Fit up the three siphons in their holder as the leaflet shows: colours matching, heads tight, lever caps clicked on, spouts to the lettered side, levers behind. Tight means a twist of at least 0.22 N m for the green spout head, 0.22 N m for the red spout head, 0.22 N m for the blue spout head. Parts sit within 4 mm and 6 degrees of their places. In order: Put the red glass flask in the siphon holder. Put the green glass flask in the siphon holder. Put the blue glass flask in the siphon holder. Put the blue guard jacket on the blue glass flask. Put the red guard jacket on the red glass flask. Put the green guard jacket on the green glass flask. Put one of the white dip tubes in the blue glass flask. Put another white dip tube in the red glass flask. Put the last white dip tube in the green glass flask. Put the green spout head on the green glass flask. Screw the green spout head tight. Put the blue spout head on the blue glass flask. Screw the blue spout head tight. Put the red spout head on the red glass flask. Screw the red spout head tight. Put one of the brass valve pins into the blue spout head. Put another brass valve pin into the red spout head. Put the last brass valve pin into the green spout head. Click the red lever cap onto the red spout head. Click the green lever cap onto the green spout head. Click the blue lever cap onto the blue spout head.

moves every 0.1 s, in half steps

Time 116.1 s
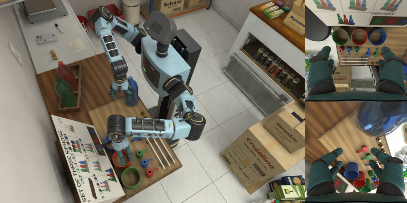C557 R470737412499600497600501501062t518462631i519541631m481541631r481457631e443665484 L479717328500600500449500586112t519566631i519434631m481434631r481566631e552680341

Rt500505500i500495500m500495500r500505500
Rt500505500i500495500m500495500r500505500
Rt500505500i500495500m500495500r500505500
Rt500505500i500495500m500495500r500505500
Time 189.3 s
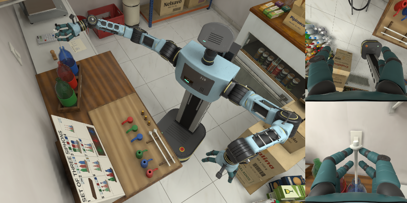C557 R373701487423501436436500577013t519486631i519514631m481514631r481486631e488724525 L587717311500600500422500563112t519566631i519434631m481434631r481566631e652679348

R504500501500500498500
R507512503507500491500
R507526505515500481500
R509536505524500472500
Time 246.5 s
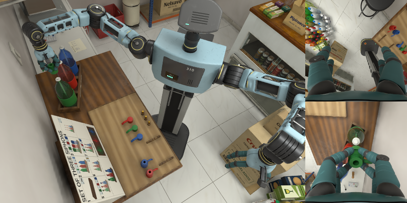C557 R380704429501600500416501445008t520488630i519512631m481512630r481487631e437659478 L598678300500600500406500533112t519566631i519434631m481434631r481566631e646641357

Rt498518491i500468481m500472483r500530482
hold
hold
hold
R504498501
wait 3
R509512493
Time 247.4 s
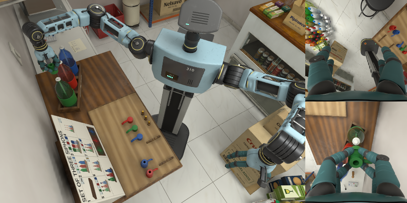C557 R380704429500600500416500445008t520488630i519512631m481513630r481487631e437659478 L598678300500600500406500533112t519566631i519434631m481434631r481566631e646641357

R514526484
R519540479
R519544477498500502500
R516540483t498521489i500465477m500468480r500534478
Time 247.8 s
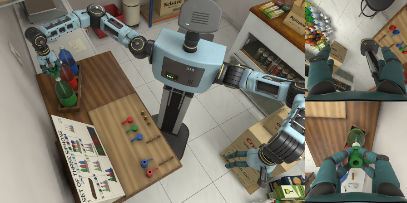C557 R382709426500600500416500445008t520488630i519512631m481512630r481487631e437659478 L598678300500600500406500533112t519566631i519434631m481434631r481566631e646641357

R511534492t498523487i500462473m500465476r500537474
R506530499t498526485i500459469m500462472r500540470
R504524501t498524486i500461472m500464475r500537473
R502516502t498518491i500468481m500471483r500531482
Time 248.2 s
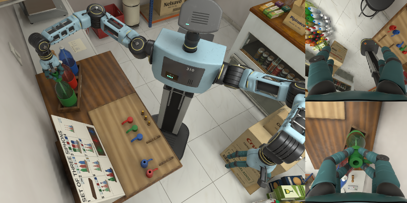C557 R383714425499600500416500445008t520488630i519512631m481512630r481487631e438659479 L598678300500600500406500533112t519566631i519434631m481434631r481566631e646641357

R502508500r500530482
hold
hold
hold
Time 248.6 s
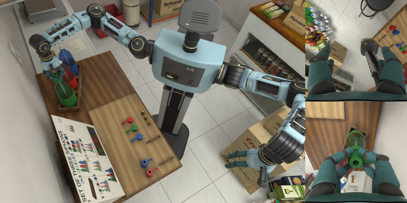C557 R383716424500600500416500445008t520488630i519512631m481512630r481487631e438659479 L598678300500600500406500533112t519566631i519434631m481434631r481566631e646641357

R502500502t498522488i500463475m500466478r500535476
R502502502500506500500t498525486i500460471m500463474r500539472
R502502502500530500500t498520490i500466479m500469481r500533480e498508500
R502502502500560500500t498518491i500468481m500471483r500530482
R502502502500598500500t498521489i500465477m500468480r500534478
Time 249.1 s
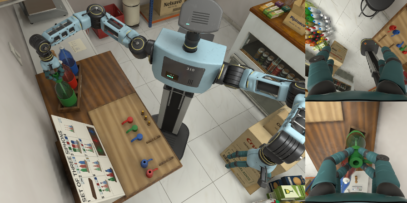C557 R383716424499600500410499457008t520488630i519512631m481513630r481487631e437660479 L598678300500600500406500533112t519566631i519434631m481434631r481566631e646641357

R502502502500626500500t498523487i500462473m500465476r500537474
R502502502500644500500t498526485i500459469m500462472r500540470
R502502502500652500500
R502502502500656500500e500498498
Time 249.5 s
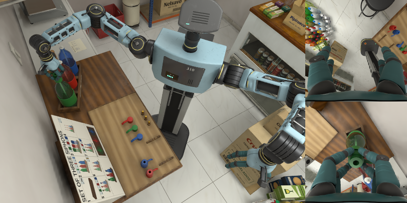C557 R383716425500600500402499518008t520488630i519512631m481512630r481487631e438659478 L598679300500600500406500533112t519566631i519434631m481434631r481566631e646641357

R502502502500658500500
R502502502500658500500
R502502502500656500500
R504502501500656500500
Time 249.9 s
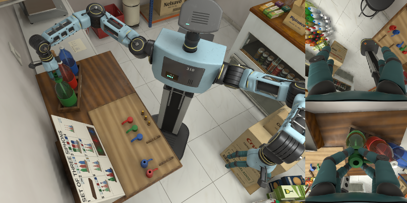C557 R383716425500600501461499592008t520488630i519512631m481512630r481487631e438658478 L598678300500600500406500533112t519566631i519434631m481434631r481566631e646641357

R504502501500656500500e500496498
R504502501500656500500
R504502501500658500500
R504502501500658500500
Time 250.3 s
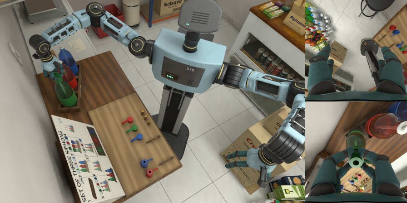C557 R383716425500600500545499589008t520488630i519512631m481512630r481487631e438656478 L598678300500600500406500533112t519566631i519434631m481434631r481566631e646641357

R502502500500658500500
R502502500500656500500e499494496
R502502500500656500500
R502502500500656500500
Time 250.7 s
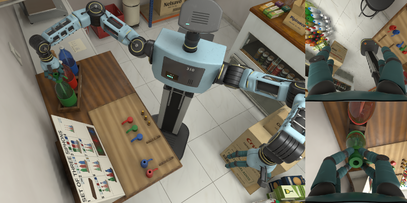C557 R383717424500600500597500523008t520488630i519512631m481512630r481487631e438655477 L598678300500600500406500533112t519566631i519434631m481434631r481566631e646641357

R502502500498656500500
R502502500498656500500e502490498
R502504502500656500500
R502504500500658500500
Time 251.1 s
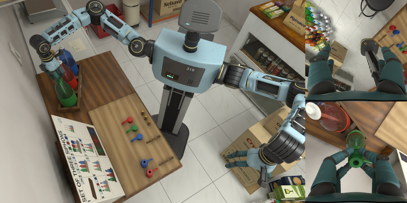C557 R383717424500600500580500440008t520488630i519512631m481512630r481487631e438653477 L598678300500600500406500533112t519566631i519434631m481434631r481566631e646641357

R502502500500658500500
R502502502498656500500e501488496
R502504502498652500500
R502504502498636500500
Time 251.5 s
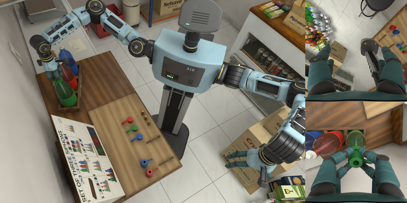C557 R383717424500600500506500400008t520488630i519512631m481512630r481487631e439651476 L598679300500600500406500533112t519566631i519434631m481434631r481566631e646641357

R502502502500614500500
R502502500500576500500
hold
hold
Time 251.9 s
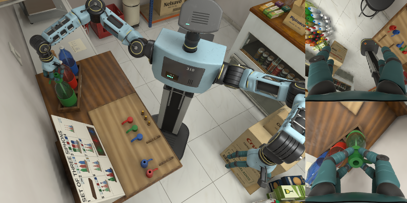C557 R383717424500600500457500410008t520488630i519512631m481512630r481487631e439649475 L598679300500600500406500533112t519566631i519434631m481434631r481566631e646641357

R502502502
R502502502500502500500
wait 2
Rt499523487i500462473m500465476r500537474
R502500502t499511494i500478487m500480489r500521488
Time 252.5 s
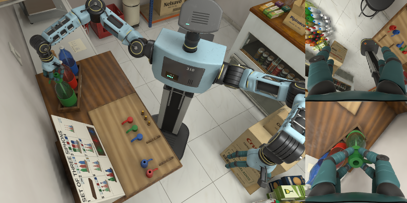C557 R383717424500600500455500411008t520489630i519512631m481512630r481487631e439649475 L598678300500600500406500533112t519566631i519434631m481434631r481566631e646641357

R502498500t499496500i500500498m500501499r500500498
R502496500t499490502i500509500m500509501r500491500
R502490502t499489502i500511501m500511501r500491501
R504484501t499491501i500511501m500510501r500491501
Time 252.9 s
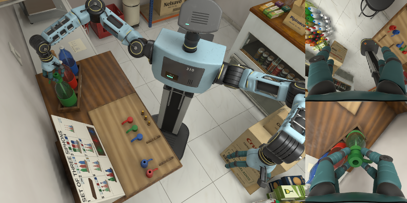C557 R383716424500600500455500411025t519479631i519520631m481519631r481480631e439649475 L598678300500600500406500533112t519566631i519434631m481434631r481566631e646641357

R504472501t499497500i500505500m500508501r500496500
R504462501500496500500t499501500i500501500m500506501r500499500
R504468501500470500500i500499500r500501500e501506506
R503480504500440500500m500499500
